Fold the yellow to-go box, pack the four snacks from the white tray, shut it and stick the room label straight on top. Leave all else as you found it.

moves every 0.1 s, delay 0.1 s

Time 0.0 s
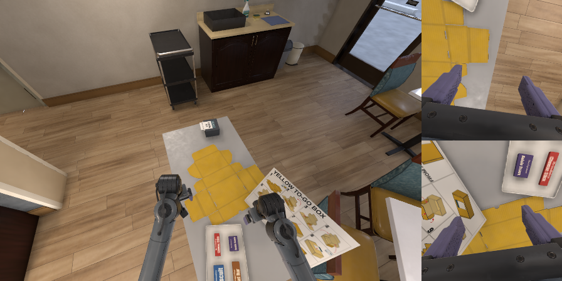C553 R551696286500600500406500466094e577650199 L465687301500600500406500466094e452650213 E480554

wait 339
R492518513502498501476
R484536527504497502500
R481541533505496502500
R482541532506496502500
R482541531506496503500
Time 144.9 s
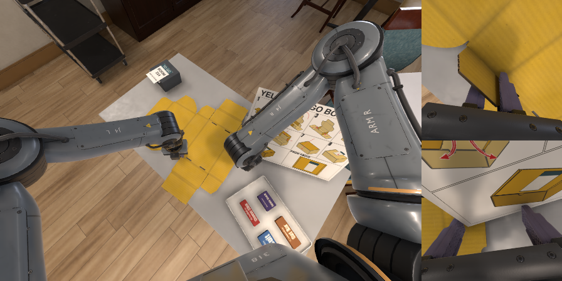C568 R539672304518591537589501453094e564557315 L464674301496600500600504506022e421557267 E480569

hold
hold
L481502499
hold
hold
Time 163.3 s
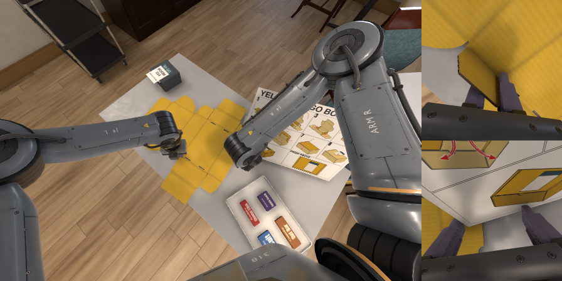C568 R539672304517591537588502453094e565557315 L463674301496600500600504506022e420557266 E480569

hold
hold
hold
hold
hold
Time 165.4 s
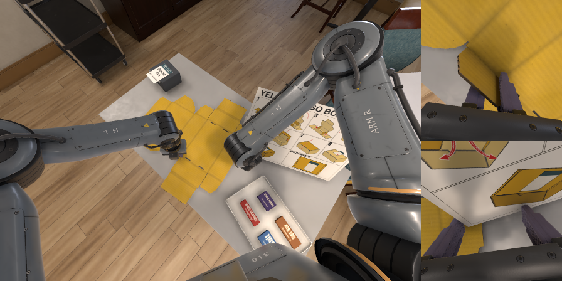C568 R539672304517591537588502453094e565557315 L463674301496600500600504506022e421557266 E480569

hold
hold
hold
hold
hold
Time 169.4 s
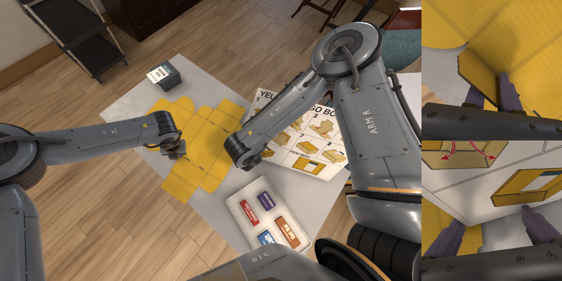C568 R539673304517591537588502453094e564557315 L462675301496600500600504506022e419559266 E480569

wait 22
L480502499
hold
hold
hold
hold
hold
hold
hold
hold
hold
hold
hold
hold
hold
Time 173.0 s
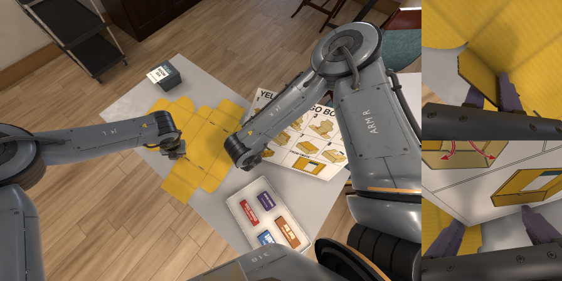C568 R539672304517591537588502453094e564557315 L462675301496600500600504506023e419559266 E480569

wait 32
L480502499
hold
hold
hold
hold
hold
hold
hold
hold
hold
hold
hold
hold
hold
hold
hold
hold
hold
hold
hold
hold
hold
hold
hold
hold
hold
hold
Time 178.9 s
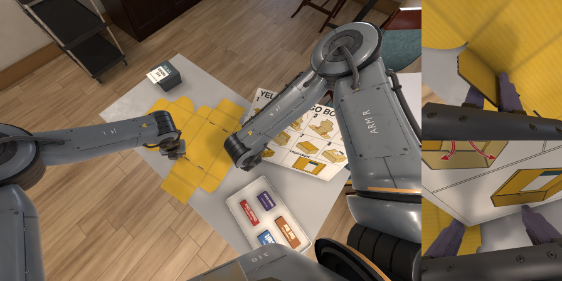C568 R539672304517591537588502453094e564557315 L462675301496600500600504506023e418559266 E480569

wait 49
R515502501
hold
L481502498
R515503501 L482502498499498507500
hold
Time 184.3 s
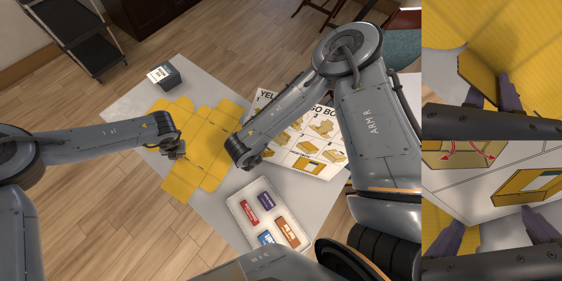C568 R539672304517591537589502454094e565557315 L462675301495600500600505507023e419559266 E480569

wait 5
R515502501
hold
R516503500 L482502498499498506500
hold
hold
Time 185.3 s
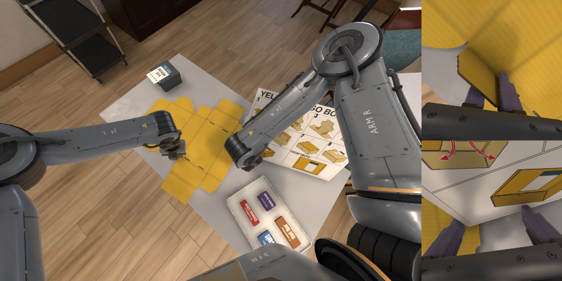C568 R539672304517591537589502454094e565557315 L462675301496600500600504508022e418559266 E480569

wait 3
L481502499499498507500
hold
hold
L481501498
hold
R516503501
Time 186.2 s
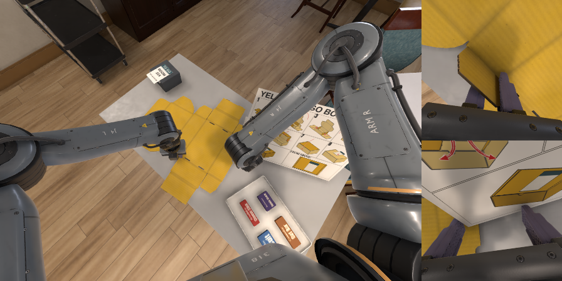C568 R540672304517591537589502454094e565557315 L462674301496600500600504508022e418559266 E480569

hold
L481502499499498507500
hold
hold
L481502498
R515502500
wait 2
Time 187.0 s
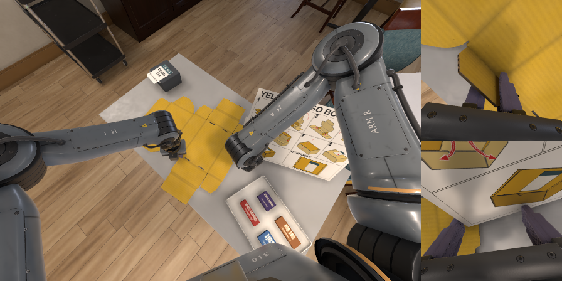C568 R540672304517591537589502454094e565557315 L462675301496600500599504509022e419559266 E480569

hold
R515503501
hold
hold
hold
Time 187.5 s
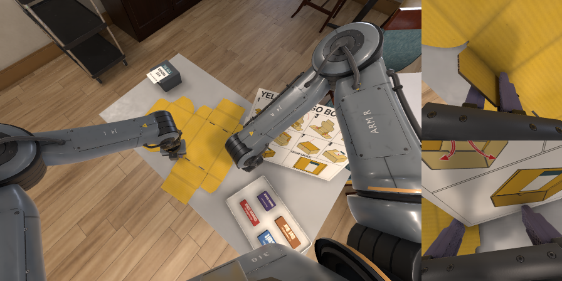C568 R540672303517591537589502454094e565557315 L462674301496600500599504509022e419559266 E480569

hold
hold
hold
hold
hold
hold
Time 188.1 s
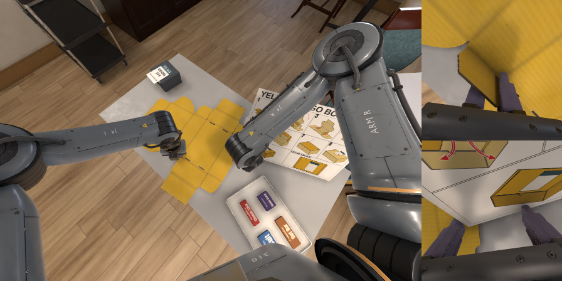C568 R540672304517591537589502454094e565557315 L462674301496600500599504509022e419559266 E480569

hold
hold
R515503500
hold
hold
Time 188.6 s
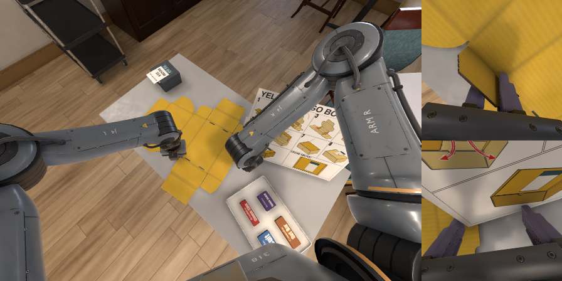C568 R540673303517591537589502454094e565557315 L462674301496600500600504509022e419559266 E480569

hold
hold
hold
R515503501500502497500 L481502498
hold
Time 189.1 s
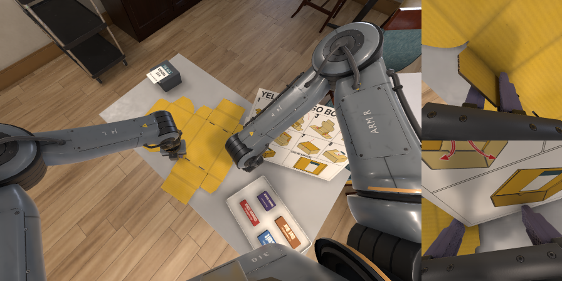C568 R540673303517591537589502454094e565557315 L462674301496600500599504509022e419559266 E480569

hold
hold
L481502499
hold
hold
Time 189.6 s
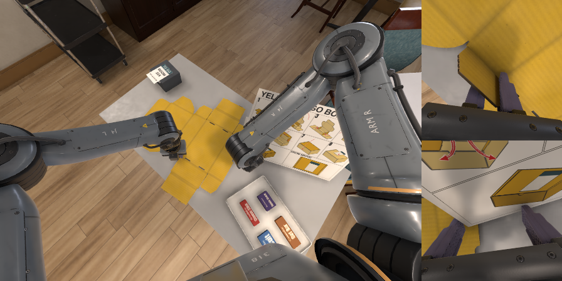C568 R540672303517591537589502454094e565557315 L463675301496600500599504509022e419559266 E480569

hold
hold
R515503500
hold
hold
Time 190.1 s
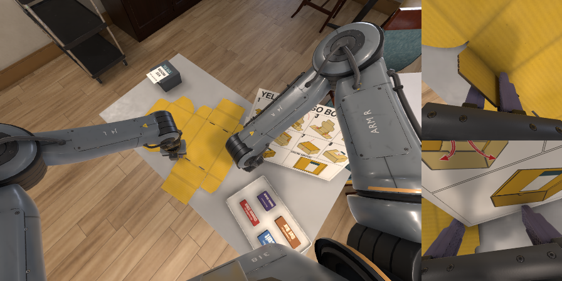C568 R540672303517591537589502454094e565557315 L463675301496600500599504509022e419559266 E480569

hold
hold
hold
hold
hold
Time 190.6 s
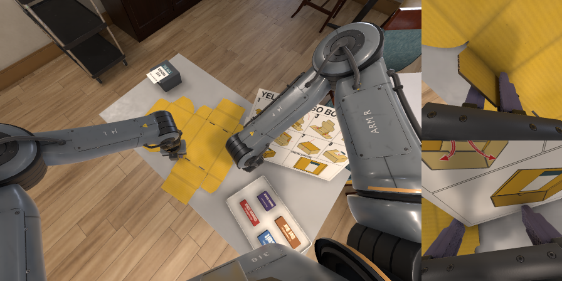C568 R540672303517591537589502454094e565557315 L463675301496600500599504509022e419559266 E480569

hold
L481502498
hold
hold
hold
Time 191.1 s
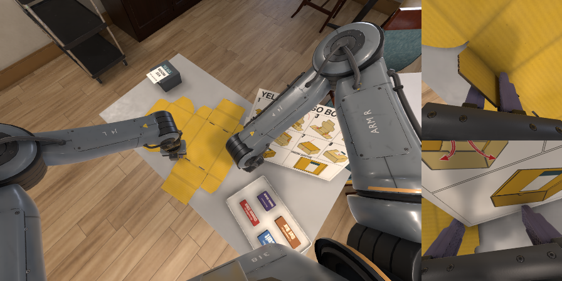C568 R540672303517591537589502454094e565557315 L463675301496600500599504509022e419559266 E480569

hold
hold
hold
hold
hold
hold
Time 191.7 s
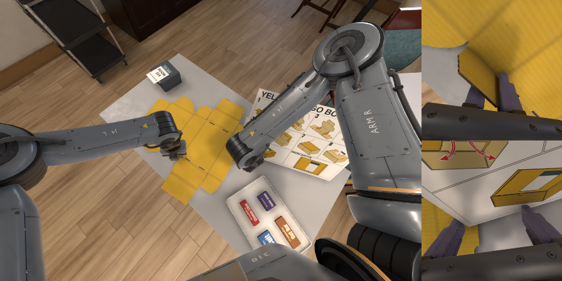C568 R540672303517591537589502454094e565557315 L463675301496600500599504509022e419559266 E480569

hold
R515502501
hold
hold
L482502498
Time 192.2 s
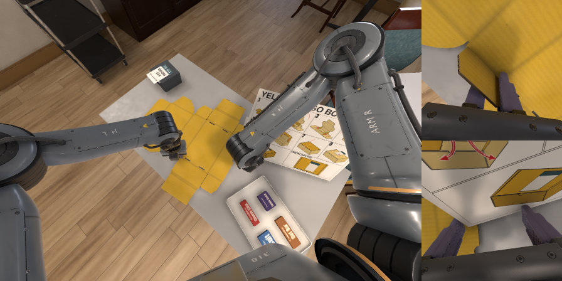C568 R540672303517591537589502454094e566557315 L463675301496600500599504509022e419559266 E480569

hold
hold
R515503501
hold
hold
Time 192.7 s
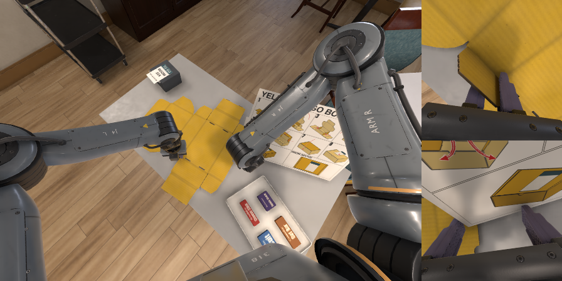C568 R540673303517591537589502454094e566557315 L463675300496600500599505509022e419559266 E480569

hold
hold
hold
hold
hold
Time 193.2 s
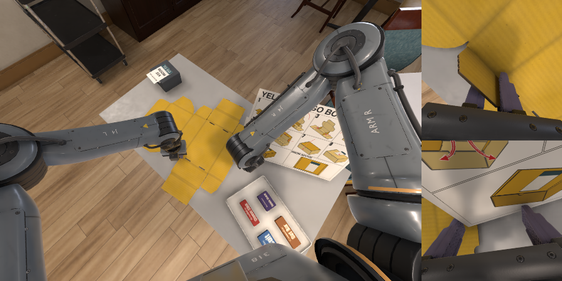C568 R541672303517591537589502454094e566557315 L463675300496600500599505509022e419559266 E480569

hold
hold
hold
hold
R515502500
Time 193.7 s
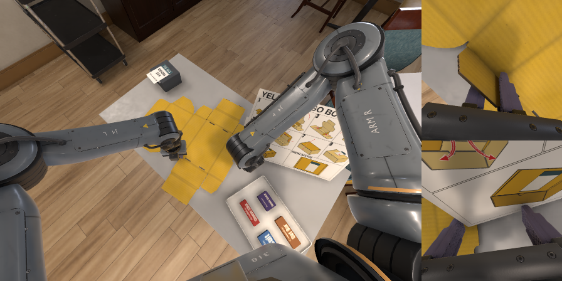C568 R541672303517591537589502454094e566557315 L463675300496600500599505509022e419559266 E480569

hold
hold
hold
hold
hold
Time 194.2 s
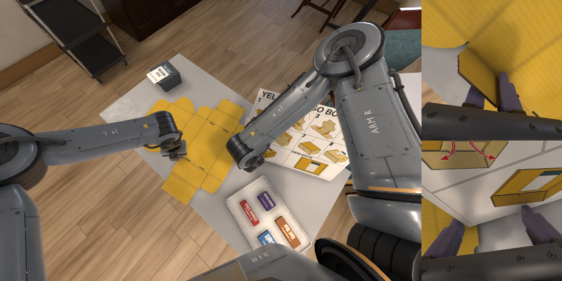C568 R541672303517591537589502454094e566557315 L463675300496600500599504509022e419559266 E480569

hold
hold
hold
hold
hold
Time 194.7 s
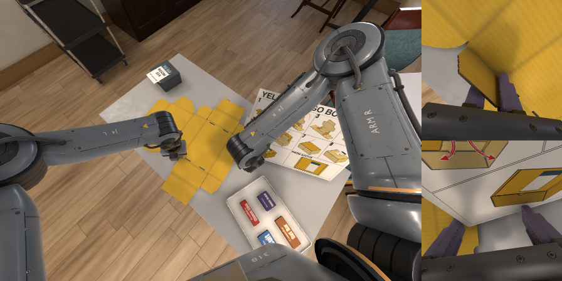C568 R541672303517591537589502454094e566557315 L463675300496600500599504509022e419560266 E480569

hold
hold
hold
hold
R514503500
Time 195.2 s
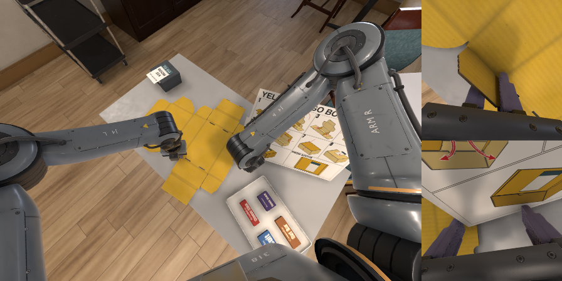C568 R541672303517591537589502454094e566557315 L463675300496600500599504509022e419559266 E480569

L481502498
hold
hold
hold
hold
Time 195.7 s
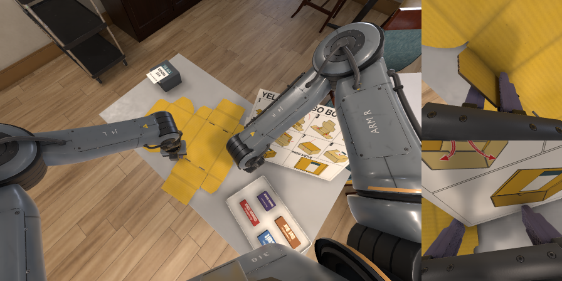C568 R541672303517591537589502454094e566557315 L463675300496600500599504509022e419559266 E480569

hold
hold
hold
hold
L482502498
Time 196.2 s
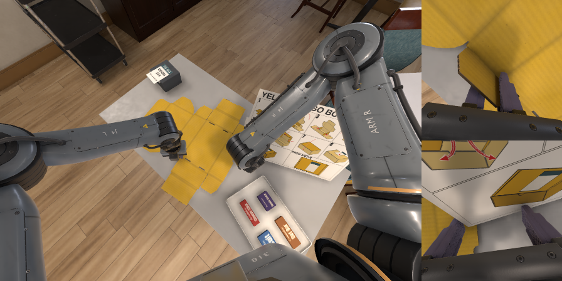C568 R541672303517591537589502454094e565557315 L463675300496600500599505509022e419559266 E480569

hold
hold
hold
hold
hold
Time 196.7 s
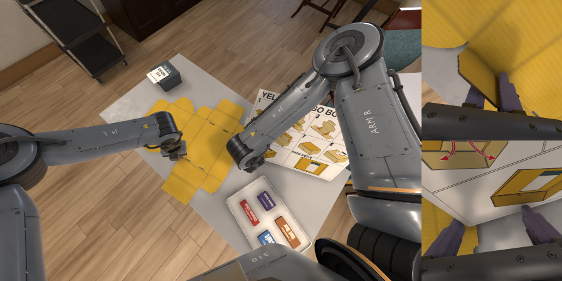C568 R541672303517591537589502454094e565557315 L463675300495600500599505509022e419559266 E480569

R515503500
hold
hold
hold
hold
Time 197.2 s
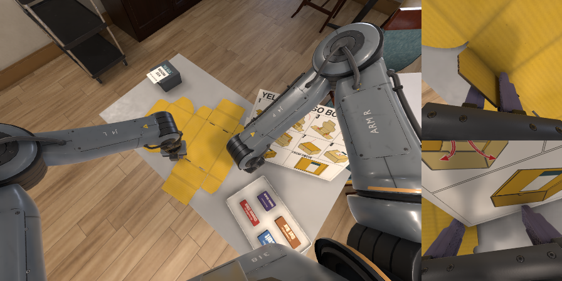C568 R541673303517591537589502454094e566558315 L463675300495600500599505509022e419559266 E480569

hold
hold
hold
L481501498
hold
hold
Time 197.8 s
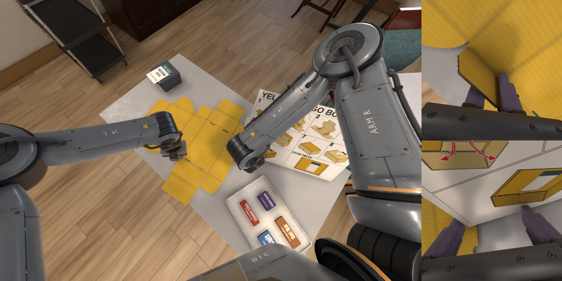C568 R541673303517591537589502454094e566557315 L463674300496600500599504509022e418559266 E480569

hold
hold
hold
hold
hold
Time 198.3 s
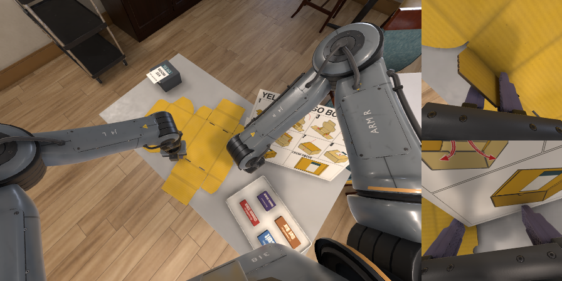C568 R541672303517591537589502454094e566558315 L463675300496600500599504509022e418559266 E480569

hold
hold
hold
hold
hold
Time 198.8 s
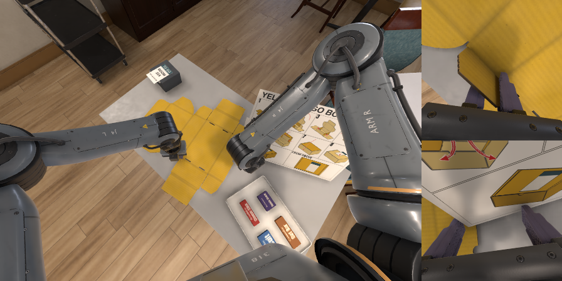C568 R541672303517591537589502454094e566557315 L463675300496600500599504509022e418559266 E480569

hold
hold
R514502500 L481502498
hold
hold
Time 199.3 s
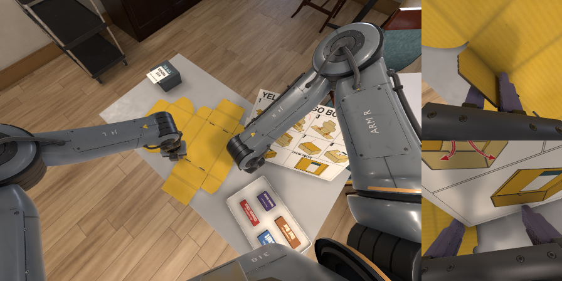C568 R541672302517591537589502454094e565557315 L463675300496600500599504509022e418559266 E480569

hold
hold
R514503501
hold
hold
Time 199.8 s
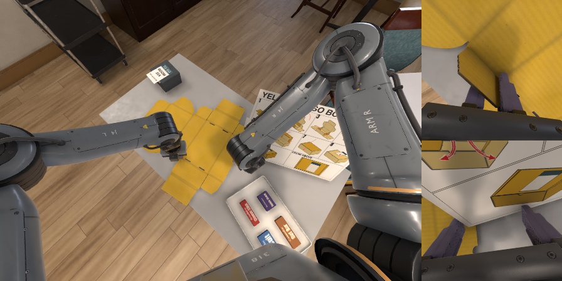C568 R541672302517591537589502454094e565558315 L463675300496600500599504509022e418559266 E480569

hold
hold
hold
hold
hold
hold
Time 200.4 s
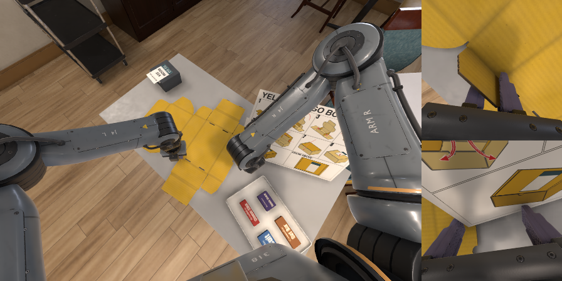C568 R541672302517591537589502454094e566558315 L463675300496600500599504509022e418559266 E480569

hold
hold
hold
R515503500
R515502500501502497500 L482502498
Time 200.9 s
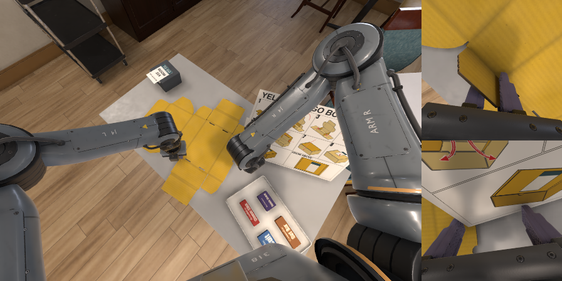C568 R541672302517591537589502454094e566558315 L463675300496600500599504509022e418559266 E480569

hold
hold
hold
hold
hold
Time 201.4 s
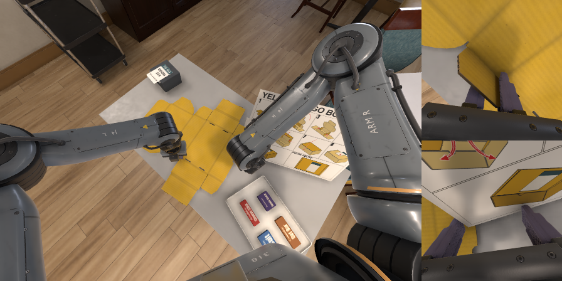C568 R541672302517591537589502455094e565558315 L463675300496600500599505509022e418559266 E480569

hold
hold
hold
hold
hold
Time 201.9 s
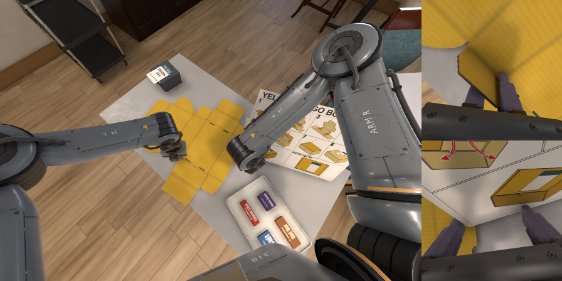C568 R541672302517591537589502455094e565558315 L463675300495600500599505509022e418559266 E480569

hold
hold
hold
hold
hold
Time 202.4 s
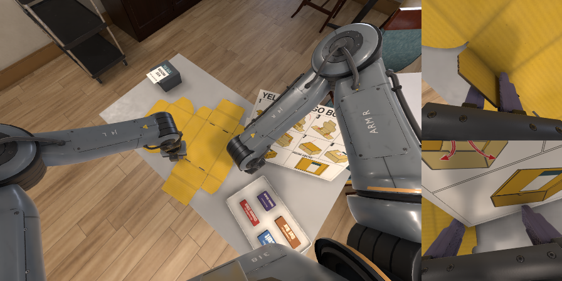C568 R541672302517591537589502455094e565558315 L463675300496600500599505509022e418559266 E480569

hold
hold
hold
hold
hold
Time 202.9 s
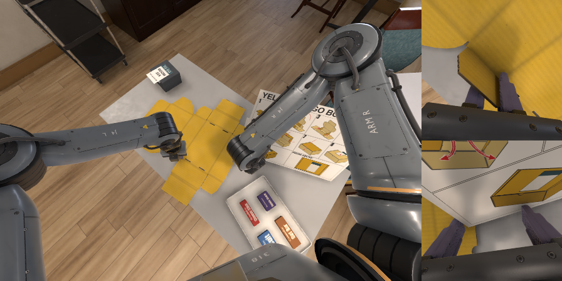C568 R541672302517591537589502455094e565558315 L463675300495600500599505509022e418559266 E480569

hold
hold
hold
R514504501 L482501498
hold
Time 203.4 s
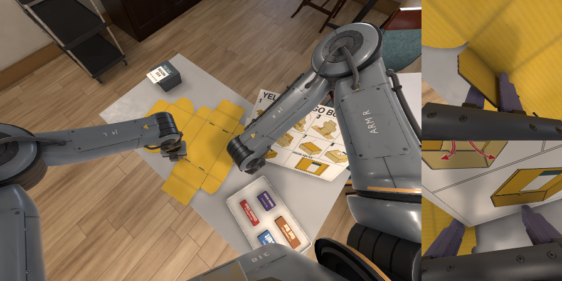C568 R541672302517591538589502455094e565558315 L463675300495600500599505509022e418559266 E480569

hold
R515502501500502498500 L482502498
hold
hold
hold
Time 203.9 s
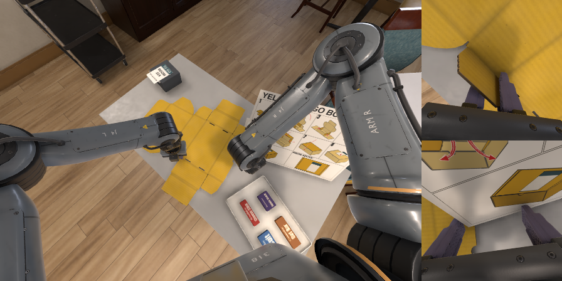C568 R542672302517591537589502455094e566558315 L463675300495600500599505509022e418559266 E480569

hold
hold
hold
hold
hold
R514504501500501497500
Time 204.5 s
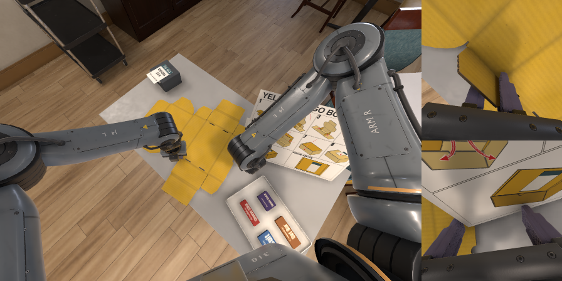C568 R542672302517591537589502455094e566557315 L463675300495600500599505509022e418559266 E480569

hold
hold
hold
hold
hold
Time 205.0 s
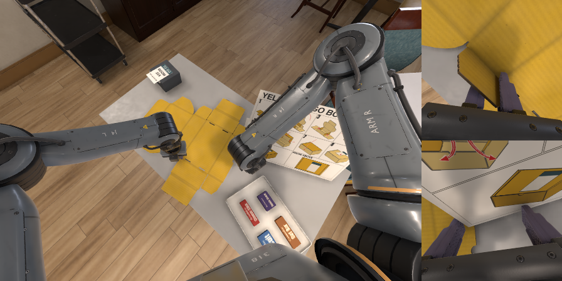C568 R542672302517591537589502455094e566558315 L463675300495600500599505509022e418559266 E480569

R514503501
Re500500500
hold
hold
hold
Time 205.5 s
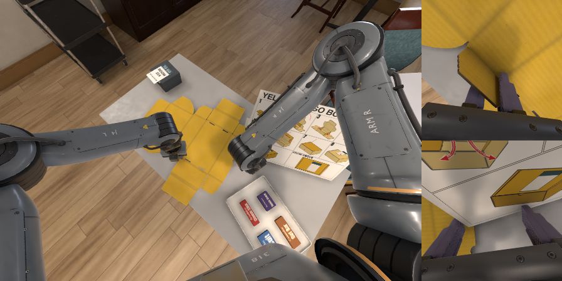C568 R542672302517591537590502455094e565557315 L463675300495600500599505509022e418560266 E480569

hold
hold
hold
hold
hold
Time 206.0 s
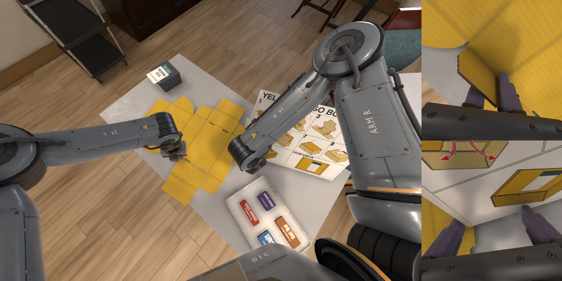C568 R542672302517591537590502456094e565557315 L463675300495600500599505509022e418559266 E480569

L481502497
hold
hold
hold
hold
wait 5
